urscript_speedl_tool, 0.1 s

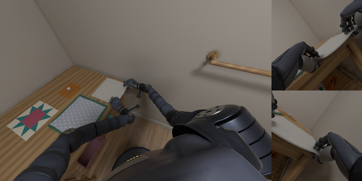R -94 636 562, -60 73 32, -65 -68 35, 13, tips 16 33 124, 21 61 125, 4 61 125, -13 57 122, -28 59 109. L -165 635 396, -45 73 51, 48 68 -56, 7, tips 16 -40 122, 21 -60 124, 4 -63 124, -13 -60 122, -28 -62 109. Base. Camera 1404, 0 78 63, 100 0 0

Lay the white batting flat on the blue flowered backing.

speedl(in_tool([-0.001, 0.012, -0.016, 0.00, 0.00, 0.00]), a=5) # right
rq_move(240) # right
set_thumb([0.000, 0.000, 0.000]) # right
set_index([0.000, -0.018, 0.001]) # right
set_middle([0.000, -0.021, 0.001]) # right
set_ring([0.000, -0.020, 0.000]) # right
set_little([0.004, -0.017, 0.000]) # right
speedl(in_tool([0.004, -0.016, -0.009, 0.00, 0.00, 0.00]), a=5) # left
rq_move(249) # left
set_thumb([0.000, 0.000, 0.000]) # left
set_index([0.001, 0.010, 0.002]) # left
set_middle([0.000, 0.000, 0.000]) # left
set_ring([0.000, 0.000, 0.000]) # left
set_little([0.000, 0.010, 0.000]) # left
set_base([0.000, 0.000, 0.00])
